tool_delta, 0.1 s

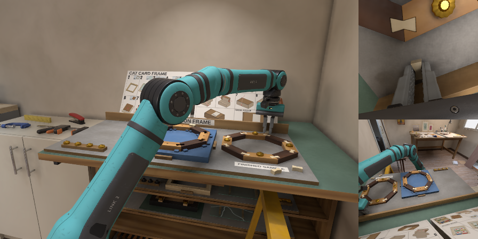R 396 308 951, 0 100 0, -90 0 43, 13. Base. Camera 338, 0 26 96, 100 -1 0

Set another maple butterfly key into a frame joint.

R500500481500500500487 B500500500
